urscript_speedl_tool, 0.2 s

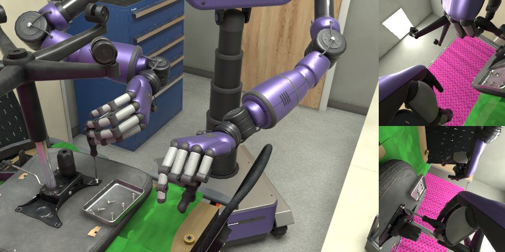R -274 687 1082, -85 25 -46, 46 -6 -88, 26, tips 27 55 218, 36 107 219, 8 108 218, -21 102 213, -48 106 191. L -24 759 866, -33 66 -68, 53 72 44, 45, tips 27 -33 218, 27 -132 220, 11 -76 130, -17 -70 116, -37 -68 104. Camera 1605, 1 52 86, 100 -2 0

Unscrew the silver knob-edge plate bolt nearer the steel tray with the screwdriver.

speedl(in_tool([0.003, 0.002, 0.006, 0.00, 0.00, 0.00]), a=5) # right
rq_move(239) # right
set_thumb([0.000, 0.000, 0.000]) # right
set_index([0.000, 0.000, 0.000]) # right
set_middle([0.000, 0.000, 0.000]) # right
set_ring([0.000, 0.000, 0.000]) # right
set_little([0.000, 0.000, 0.000]) # right
speedl(in_tool([0.000, 0.000, 0.000, 0.00, 0.00, 0.00]), a=5) # left
rq_move(187) # left
set_thumb([0.000, 0.000, 0.000]) # left
set_index([0.000, 0.000, 0.000]) # left
set_middle([0.000, 0.000, 0.000]) # left
set_ring([0.000, 0.000, 0.000]) # left
set_little([0.000, 0.000, 0.000]) # left
